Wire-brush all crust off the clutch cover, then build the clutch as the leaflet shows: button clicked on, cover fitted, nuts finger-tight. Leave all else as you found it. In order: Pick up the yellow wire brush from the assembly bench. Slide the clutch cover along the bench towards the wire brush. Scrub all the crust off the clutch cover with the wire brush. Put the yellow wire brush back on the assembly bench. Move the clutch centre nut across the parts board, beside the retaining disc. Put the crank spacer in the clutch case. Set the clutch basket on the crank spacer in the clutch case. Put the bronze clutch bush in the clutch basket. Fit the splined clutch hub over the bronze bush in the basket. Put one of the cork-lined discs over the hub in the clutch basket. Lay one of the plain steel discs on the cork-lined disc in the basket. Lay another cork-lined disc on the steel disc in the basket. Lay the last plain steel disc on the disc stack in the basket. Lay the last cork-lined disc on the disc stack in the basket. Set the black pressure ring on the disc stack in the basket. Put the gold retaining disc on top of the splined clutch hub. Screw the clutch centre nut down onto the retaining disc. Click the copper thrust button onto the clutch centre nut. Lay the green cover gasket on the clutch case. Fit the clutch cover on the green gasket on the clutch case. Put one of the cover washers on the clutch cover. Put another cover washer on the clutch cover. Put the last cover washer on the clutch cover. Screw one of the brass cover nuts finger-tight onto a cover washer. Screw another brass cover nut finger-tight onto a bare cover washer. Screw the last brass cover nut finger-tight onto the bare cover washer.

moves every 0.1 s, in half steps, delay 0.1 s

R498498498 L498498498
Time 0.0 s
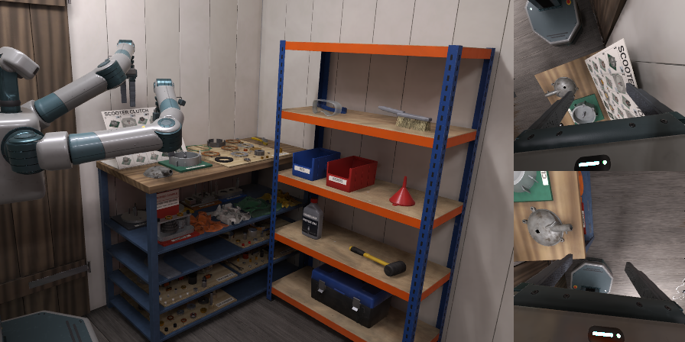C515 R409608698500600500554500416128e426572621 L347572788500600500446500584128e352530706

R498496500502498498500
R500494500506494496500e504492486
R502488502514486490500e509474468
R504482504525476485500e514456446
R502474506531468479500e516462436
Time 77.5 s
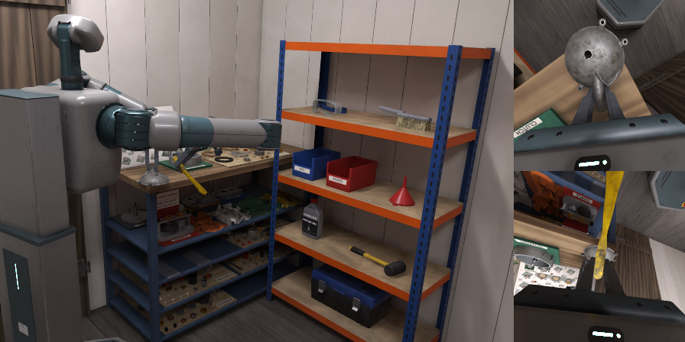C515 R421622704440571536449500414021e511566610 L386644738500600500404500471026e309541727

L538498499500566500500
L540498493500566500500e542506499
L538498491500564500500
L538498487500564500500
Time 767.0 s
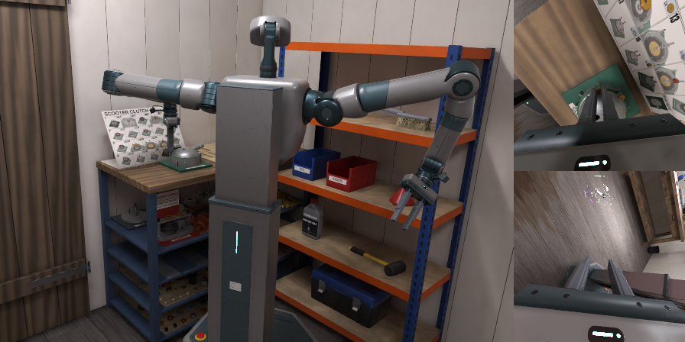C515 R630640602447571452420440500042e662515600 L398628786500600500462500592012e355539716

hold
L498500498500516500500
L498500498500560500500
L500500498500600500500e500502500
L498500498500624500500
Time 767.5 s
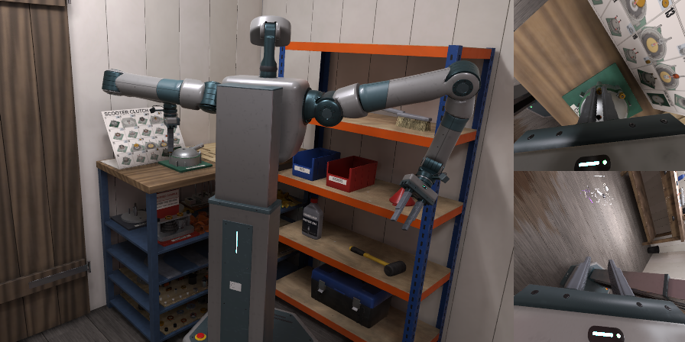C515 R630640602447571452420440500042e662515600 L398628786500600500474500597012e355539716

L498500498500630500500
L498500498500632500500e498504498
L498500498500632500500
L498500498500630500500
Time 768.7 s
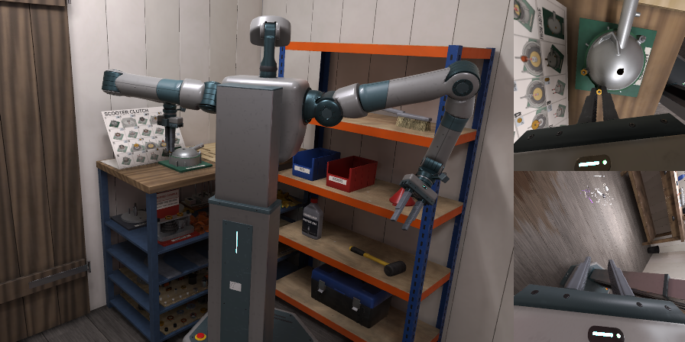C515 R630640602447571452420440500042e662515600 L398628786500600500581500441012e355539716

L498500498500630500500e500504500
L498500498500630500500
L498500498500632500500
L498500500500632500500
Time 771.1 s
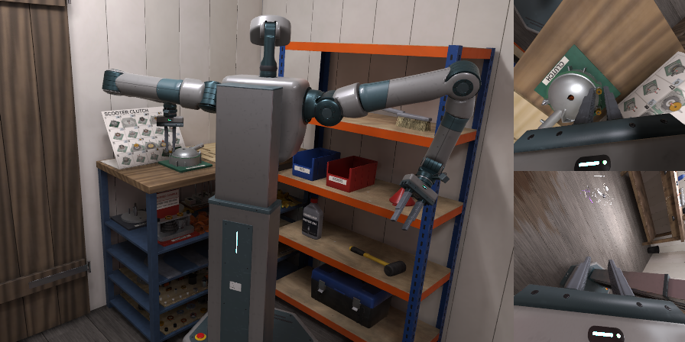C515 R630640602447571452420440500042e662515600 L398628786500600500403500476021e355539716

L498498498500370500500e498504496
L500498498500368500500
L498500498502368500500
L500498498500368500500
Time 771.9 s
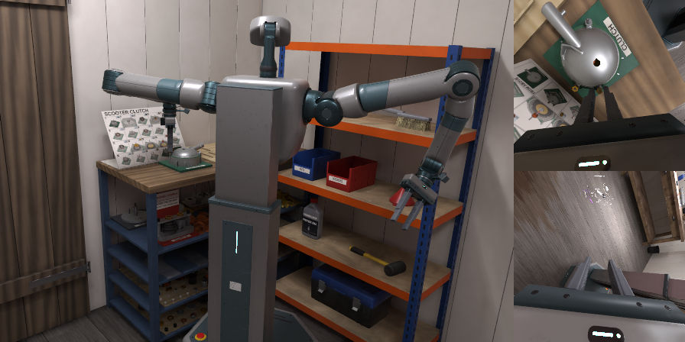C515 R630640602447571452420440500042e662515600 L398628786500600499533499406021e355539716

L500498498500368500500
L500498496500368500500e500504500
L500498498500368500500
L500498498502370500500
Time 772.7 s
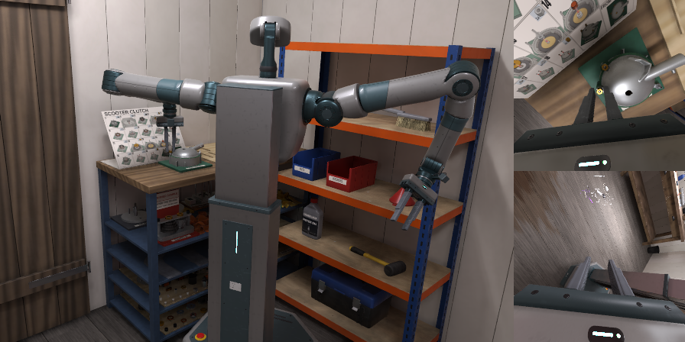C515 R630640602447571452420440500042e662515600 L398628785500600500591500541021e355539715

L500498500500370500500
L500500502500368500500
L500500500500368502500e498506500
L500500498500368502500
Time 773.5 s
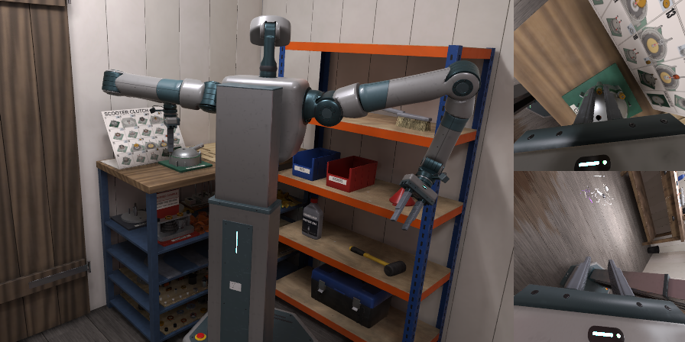C515 R630640602447571452420440500042e662515600 L398628786500600500464500593021e355539716

hold
hold
L500500498500506500500
L500500498500542500500
L500500498500586500500
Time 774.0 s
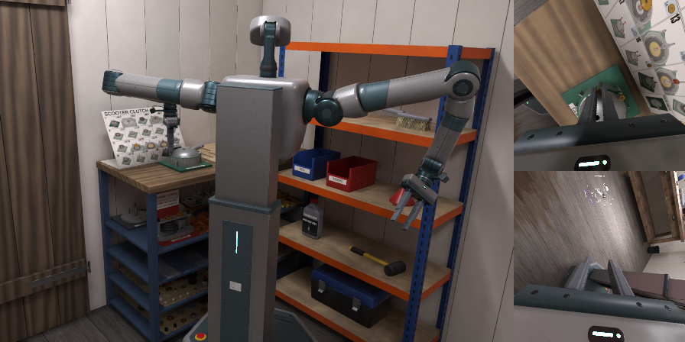C515 R630640602447571452420440500042e662515600 L398628786500600500462500592012e355539716

L500500498500618500500e498500496
L500500498500628500500
L500500498500630500500
L498500496500632500500e498504496
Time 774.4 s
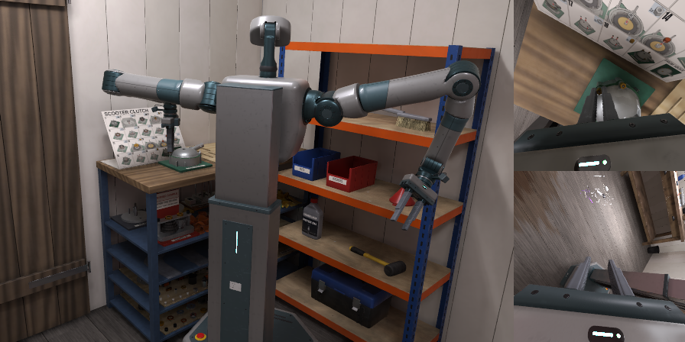C515 R630640602447571452420440500042e662515600 L398628786500600500524500597012e355539716

L498500496500632500500
L498500496500632500500
L498500496500630500500
L498500496500630500500
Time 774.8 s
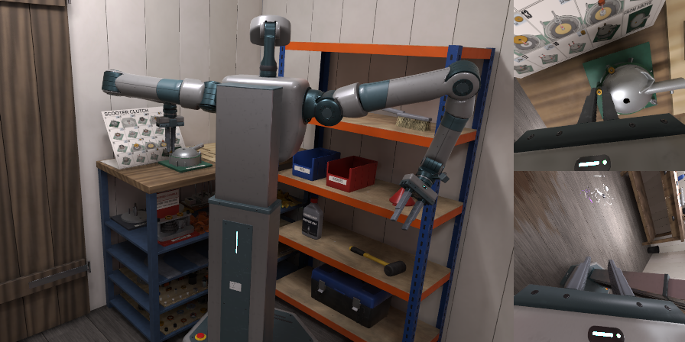C515 R630640602447571452420440500042e662515600 L398628786500600500588500548012e355539715

L498500498500630500500
L498500498498632500500e498504498
L498500498498632500500
L498500498498632500500
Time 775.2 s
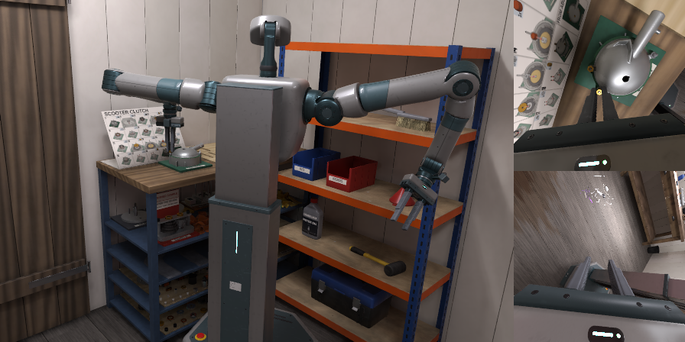C515 R630640602447571452420440500042e662515600 L398628786500600501595500468012e355539715

L496500498500630500500
L496500498500630500500
L496500498500630500500e500502500
L496500498500632500500
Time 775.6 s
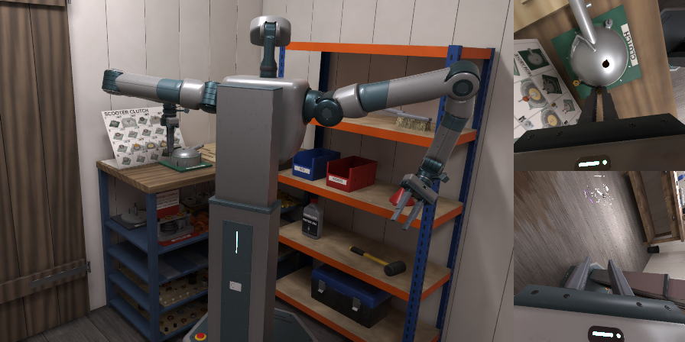C515 R630640602447571452420440500042e662515600 L398628786500600500540500408012e355538716

L498500498500632500500
L498500500500630500500
L498500500500630500500e500502502
L498500500500630500500
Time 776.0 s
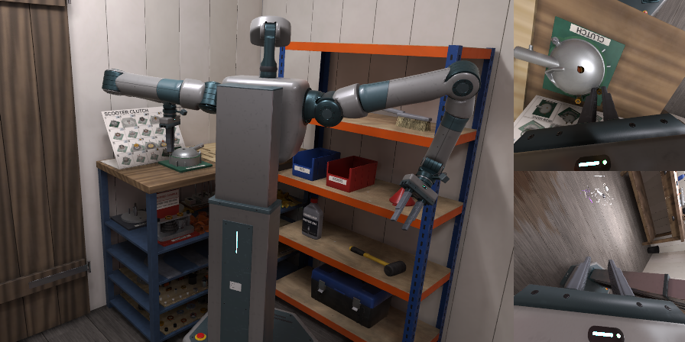C515 R630640602447571452420440500042e662515600 L398628786500600500459500409012e355538716

L498500500500632500500
L498500500500628500500
L498500500502592500500
hold
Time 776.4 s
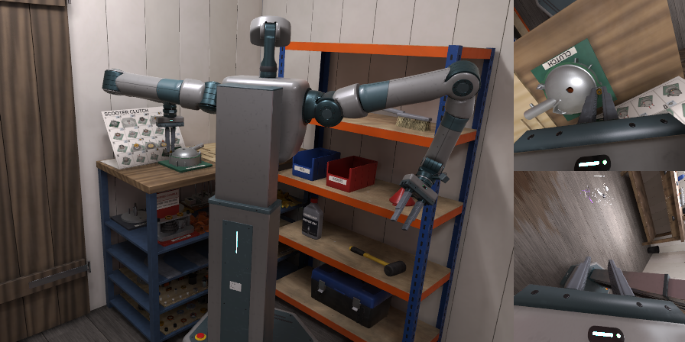C515 R630640602447571452420440500042e662515600 L398628786500600499406500467012e355538716

L498500498
L498500498500504502500
hold
hold
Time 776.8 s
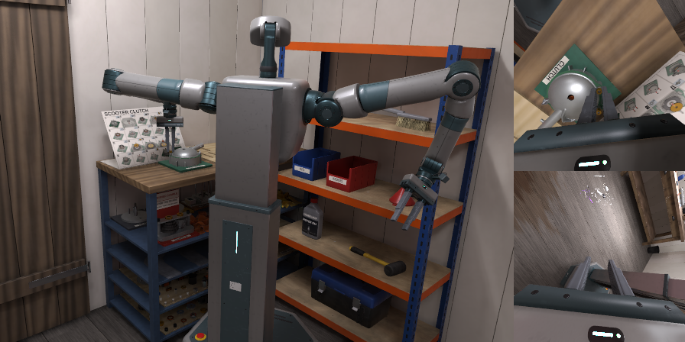C515 R630640602447571452420440500042e662515600 L398628786500600500401500486013e355538716

L498500498500502500514
L498500498500502500508
hold
hold
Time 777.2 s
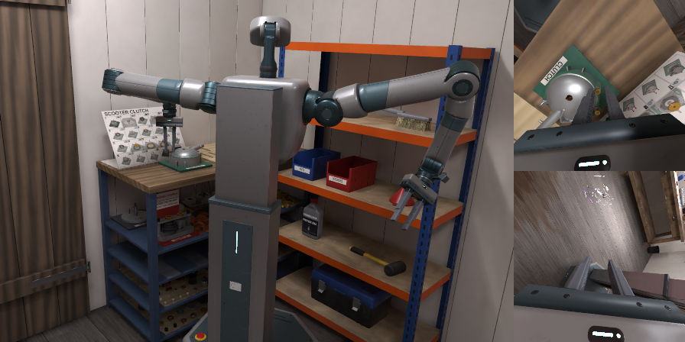C515 R630640602448571452420440500042e662515600 L397628786500600500401500486025e355538716

L502498498e498510498
L502490498e498506496
L504476498
L512458502
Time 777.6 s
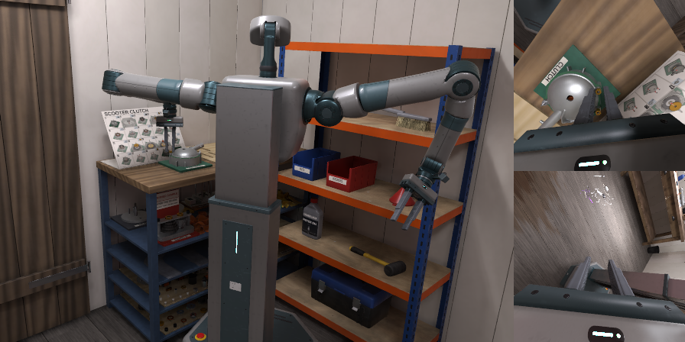C515 R630640602447571452420440500042e662515600 L398628786500600500401500487021e355539716

L528442509500500500506
L555444524500498500500
L585456537500494500500
L601474543500478500500
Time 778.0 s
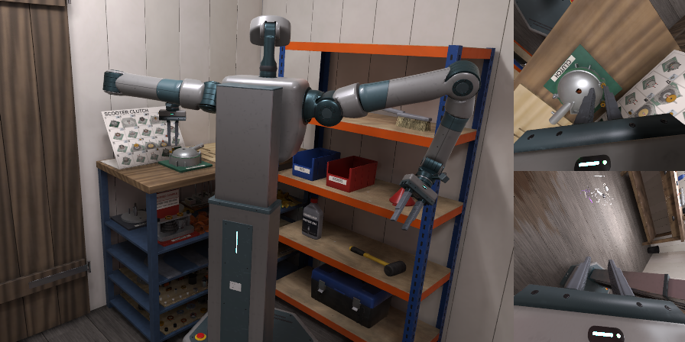C515 R630640602447571452420440500042e662515600 L402619788500600500401500487021e356540718

L603486543498456498500
L595492539498428498500
L587496535498406498500
L579498531498390498500
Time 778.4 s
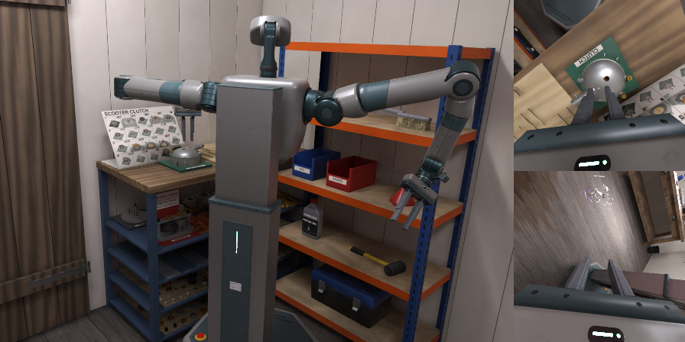C515 R630640603447570452420440500042e662515600 L420616796500600499407500463027e362546735

L577498531498384498500
L577498531498384498500
L577498533498384498500
L577500533498384498500e548518564
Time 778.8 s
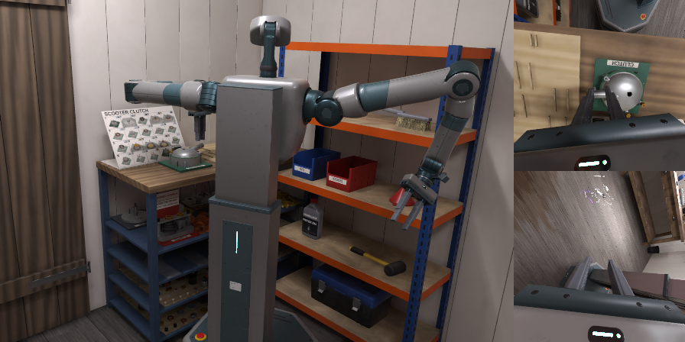C515 R630640602447571452420440500042e662515600 L435616802502600498453499411027e369551748

L577502531498384498500
L577506531496384498500
L575510530496384498500
L575514530494384498500
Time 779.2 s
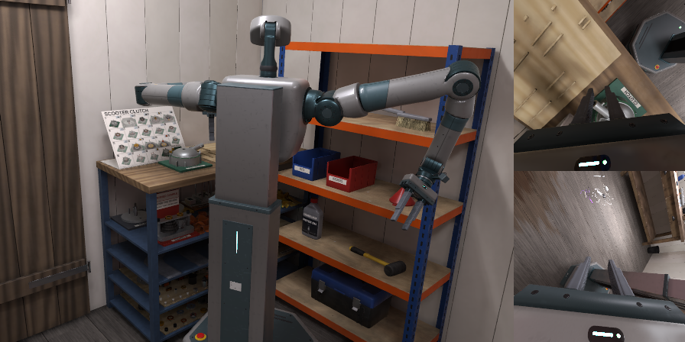C515 R630640602447571452420440500042e662515600 L449616808504600498525497403027e378555760

L575516530494384500500
L575516530494384500500e556518550
L575516530494384500500e558516548
L573514532494384500500e561516546
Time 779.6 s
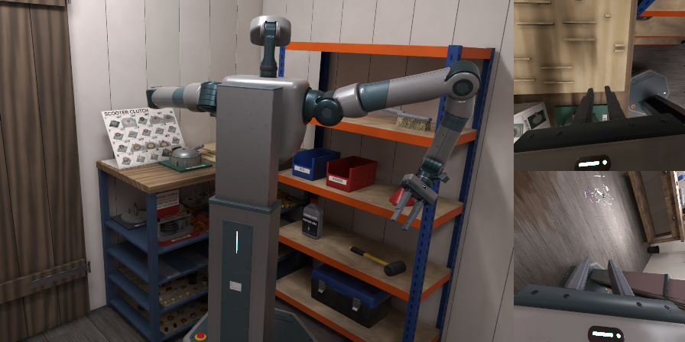C515 R630640602447571452420440500042e662515600 L463619814506600497583494445027e388560770

L575514530492384500500e565522544
L575514530492386500500e567520542
L575516530492386500500
L573516530492384502500
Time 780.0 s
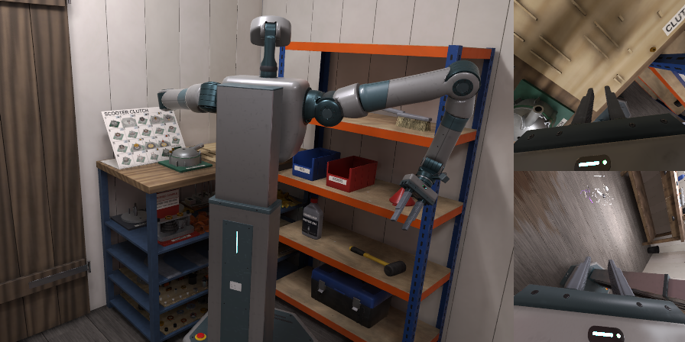C515 R630640602447571452420440500042e662515600 L477622820508600497599493515027e400563778

L575516530492384502500
L577516533492390500500
L581518535492400500500
L591520539494422500500
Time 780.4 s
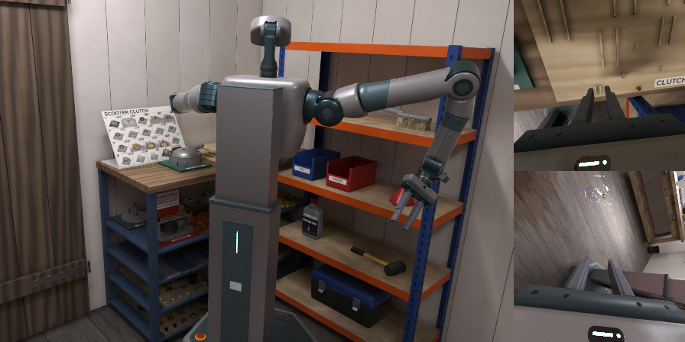C515 R630640602447571452420440500042e662515600 L491625827509600497564497577027e413567785

L601524543496448500500
L607530547498474500500
L605536547
L585532539
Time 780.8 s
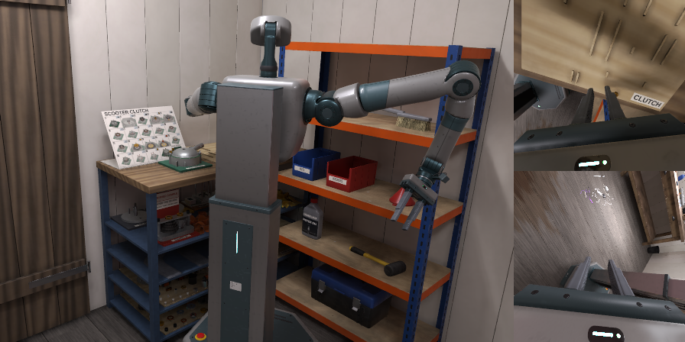C515 R630640602447571452420440500042e662515600 L509630835510599496531501595027e431570791

L557522526
L528510515
hold
hold
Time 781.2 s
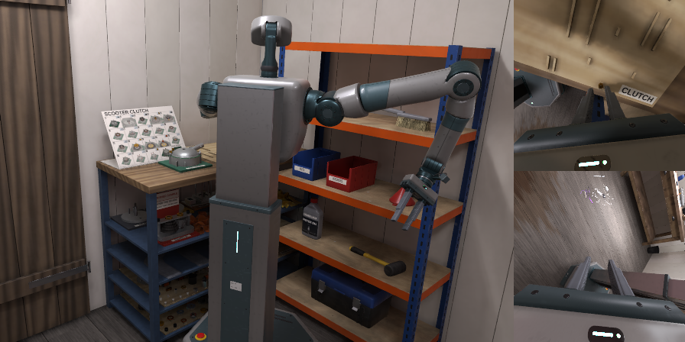C515 R630640602447570452420440500042e662515600 L521635840509599496530501595027e446572793

hold
hold
L500510498
L498524498
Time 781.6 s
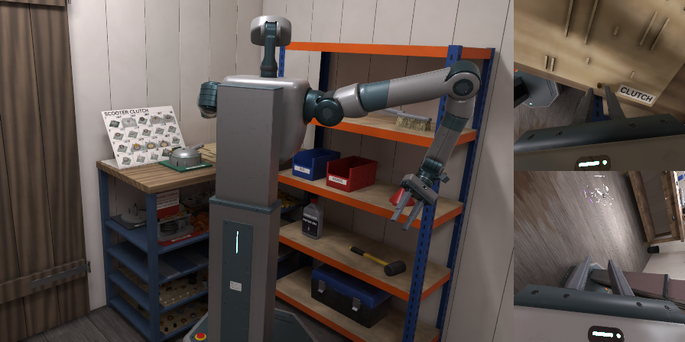C515 R630640602447570452420440500042e662515600 L522635841510599497530500595027e446572793

L498538498
L496542500
L498534500
L498520500
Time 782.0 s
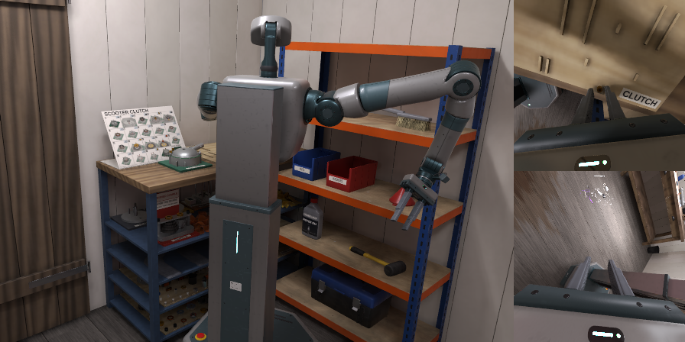C515 R630640602447571452420440500042e662515600 L522642841510599497530500595027e446575793

L498508498
hold
hold
L498500500500500500473
hold
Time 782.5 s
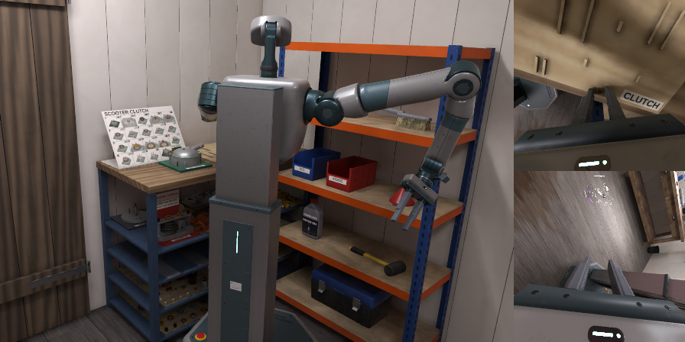C515 R630640602447571452420440500042e662515600 L522644841510599497530500595027e446576792

hold
hold
L496498498
hold
hold
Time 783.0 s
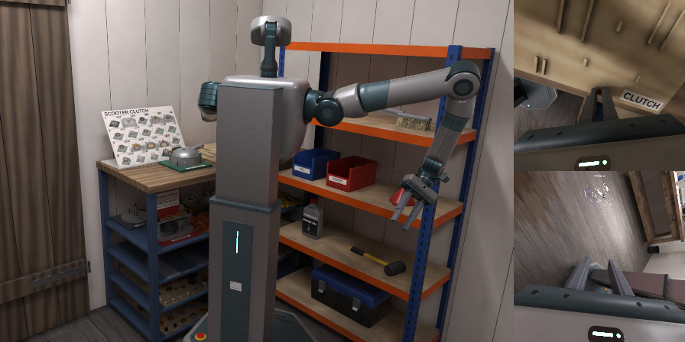C515 R630640602447571452420440500042e662515600 L522644841510599497530500595012e447576792

hold
L496496500
L492492500
L482490499
L474492499
L468498499
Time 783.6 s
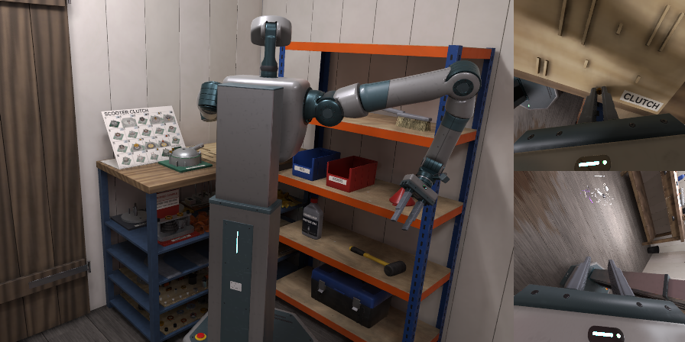C515 R630640602447570452420440500042e662515600 L521643841510599497530500595012e445576792

L470502499
L478504499
L488504500
hold
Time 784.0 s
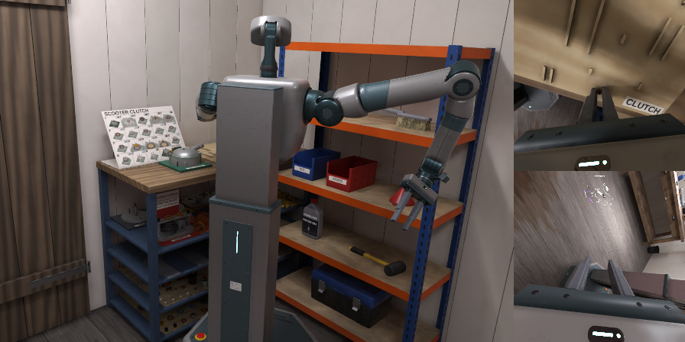C515 R630640602447571452420440500042e662515600 L516644841510599497530500595012e441576792

L496500500502500500515
L498498500502500500507
hold
hold
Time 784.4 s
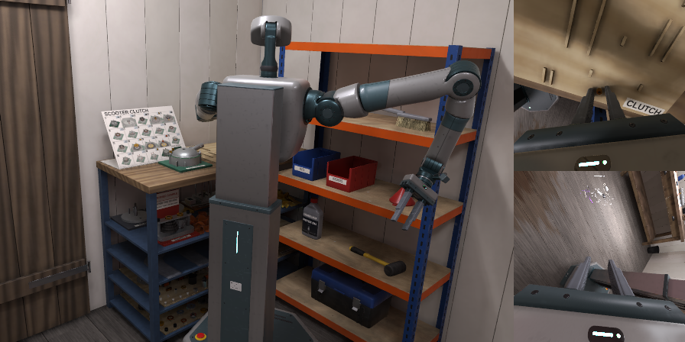C515 R630640602447570452420440500042e662515600 L515644841509600497530500595020e441576791

hold
L498498498500500502500
L496498498502500504500
L496498498504500510500
L498500498504500514500
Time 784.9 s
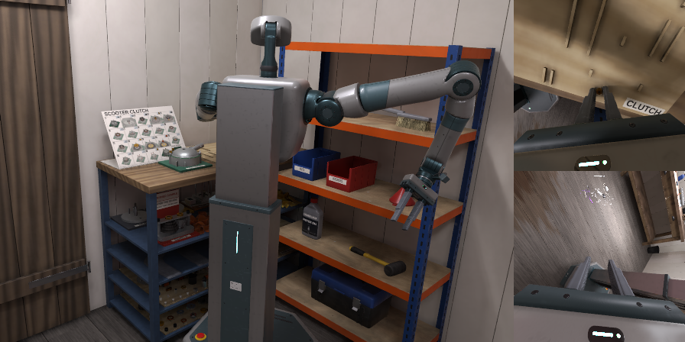C515 R630640602447570452420440500042e662515600 L515644841508600498530499595019e441576792

L500498498504500512500
L500498500504500510500
L496498500
hold
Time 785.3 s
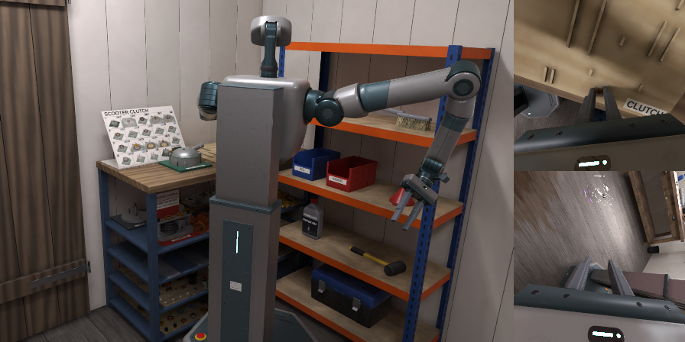C515 R630640602447570452420440500042e662515600 L516644841500600500530500595019e445575792

hold
L498498500500500500481
hold
L498498498
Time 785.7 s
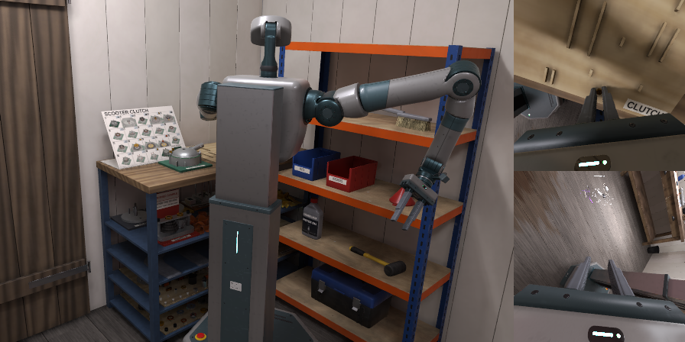C515 R630640602447571452420440500042e662515600 L515644841499600500530500595012e445575792

hold
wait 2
L498488500
L494476500
L476456501
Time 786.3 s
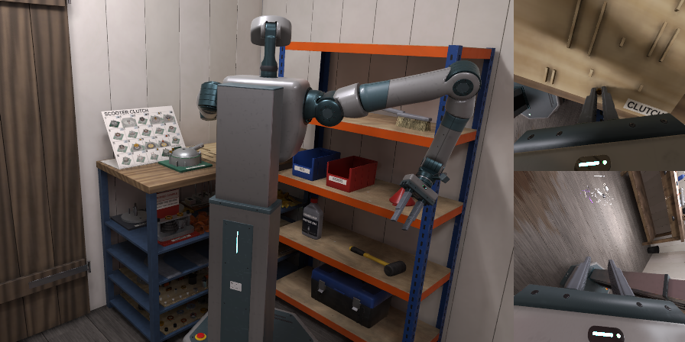C515 R630640602447571452420440500042e662515600 L515644841499600500530500595012e445575793

L452440502
L418430505e434460498
L394428503e414458491
L380430486498498500500
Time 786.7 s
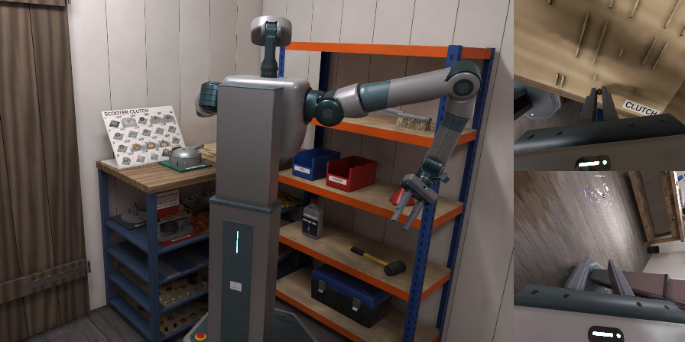C515 R630640602447570452420440500042e662515600 L508634842499600501530499595012e438570793

L381434464498496500500
L388436438498492500500
L393440420498488500500
L393450406498484500500
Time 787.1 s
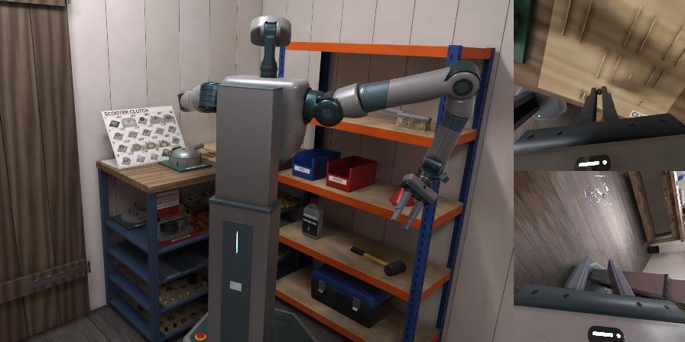C515 R630640602447571452420440500042e662515600 L487622837500600501528499596012e418563787

L391464402498482500500
L389482402498480500500
L387496402496480500500
L385506402496480500500
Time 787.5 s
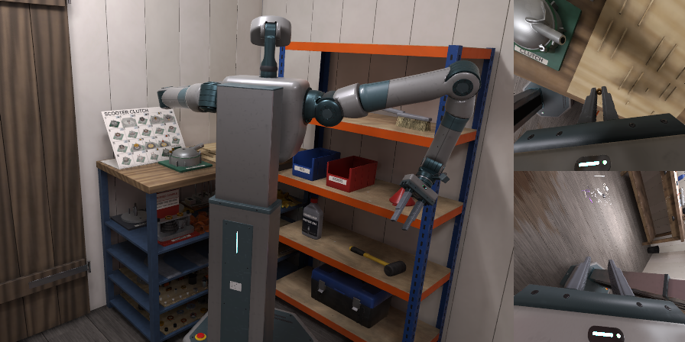C515 R630640602447571452420440500042e662515600 L468615820500600502517498598012e396560775

L383510404496482500500
L381512412498482500500
L386514422498482500500
L408512441498486500500
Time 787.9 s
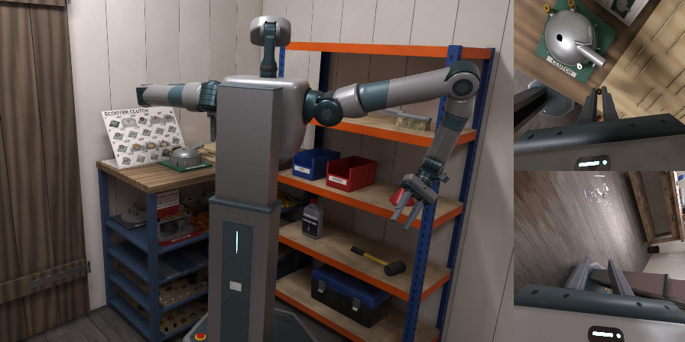C515 R630640602447571452420440500042e662515600 L447616803500600501506499600012e375555757

L437508460498490500500
L467504479
hold
hold
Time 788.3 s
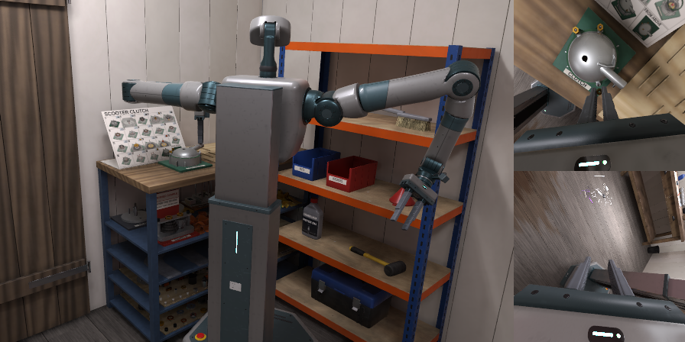C515 R630640602447571453420440500042e662515600 L434618794500600500498500600012e366550743

hold
L498498498
hold
L498506498
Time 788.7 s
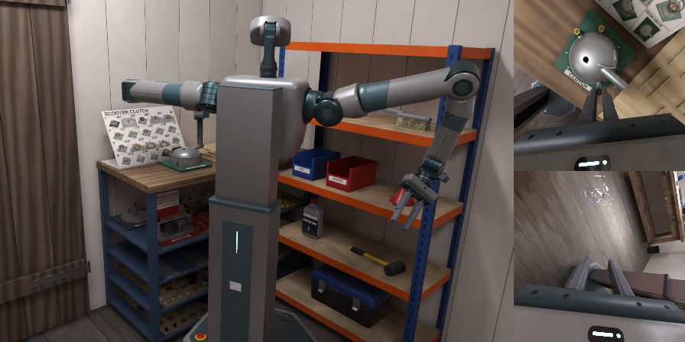C515 R630640602447571452420440500042e662515600 L434618794500600500498500600012e366550743

L500514498
L500528498
L498536498
L498536498
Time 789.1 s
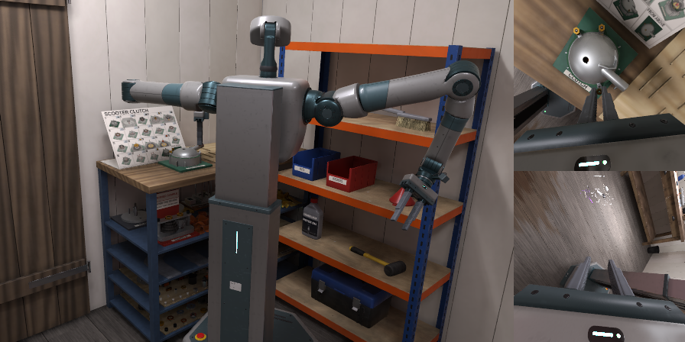C515 R630640602447571452420440500042e662515600 L434621794500600500498500600012e366550743

L498530498
L500522498
L500512498
L500504498
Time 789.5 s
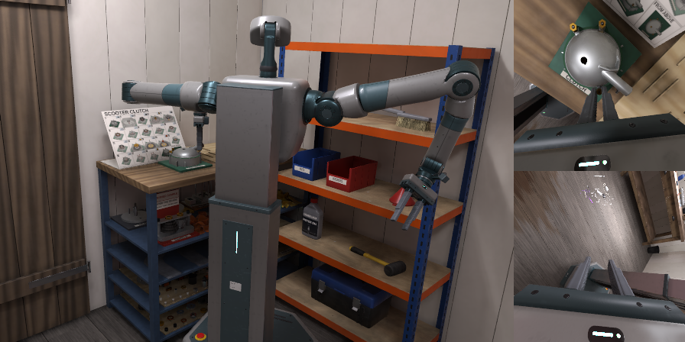C515 R630640602447571452420440500042e662515600 L433627794500600500498500600012e366551743

hold
hold
L498500498500546500500
L498502498500592500500
L498502498500624500500
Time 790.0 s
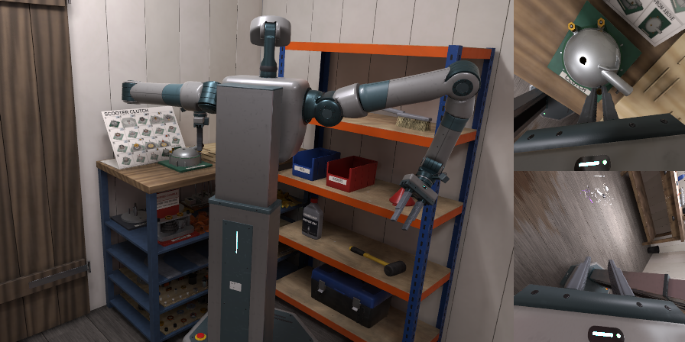C515 R630640602447571452420440500042e662515600 L433627794500600500505500600012e366551743

L498502498500630500500
L498502498500632500500
L498502498500632500500
L498502498500632500500
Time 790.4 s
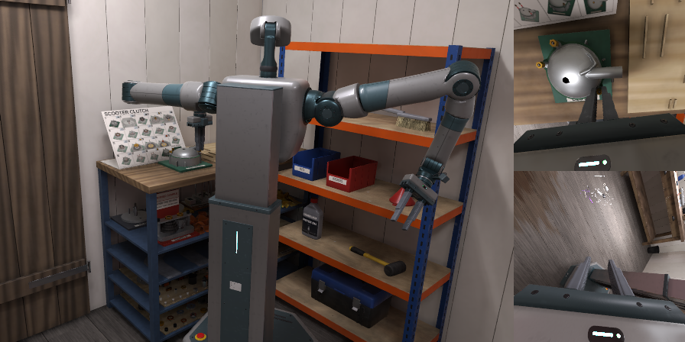C515 R630640602447571452420440500042e662515600 L433627794500600500575500566012e366552743

L498502498500630500500
L498502498500630500500
L498502498500632500500
L498502498500632500500
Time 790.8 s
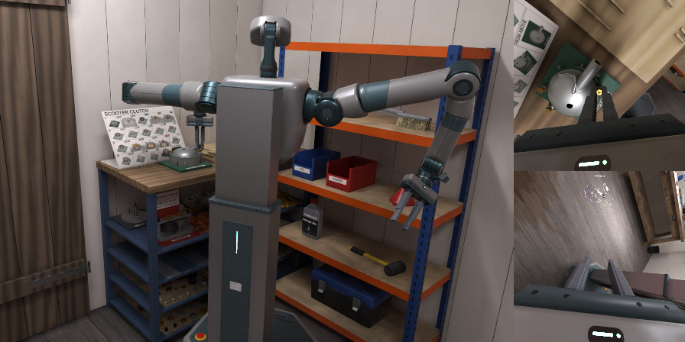C515 R630640602447571452420440500042e662515600 L434627794500600500599500489012e366552743

L498502498500632500500
L498502498500632500500
L498502498500632500500
L498502498500632500500e500496504
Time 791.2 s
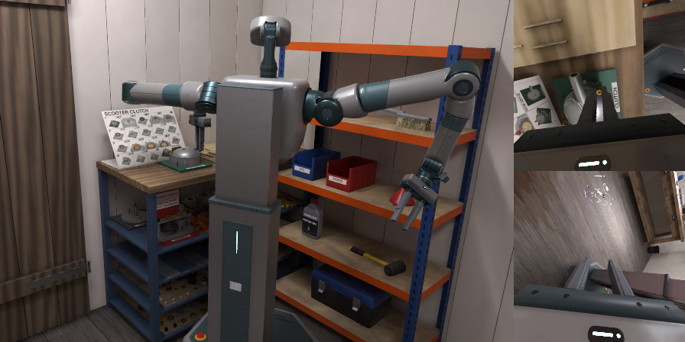C515 R630640602447571452420440500042e662515600 L434628794500600500559500419012e366552743

L498502498500632500500
L498502498500632500500
L498502498500630500500
L498502498500630500500
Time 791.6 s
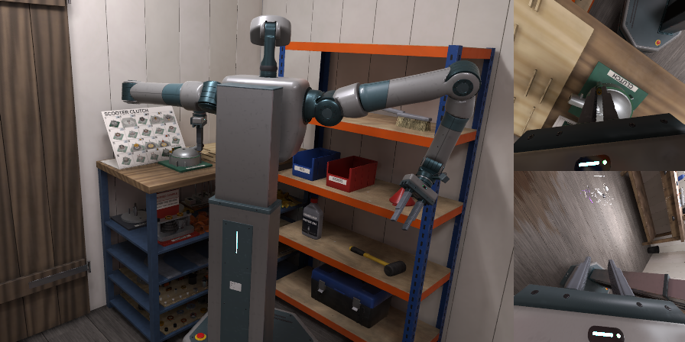C515 R630640602447571452420440500042e662515600 L434628794500600500480500402012e366551743

L498502498500632502500
L498502498500632502500
L498502498500632502500
L498502498500630500500
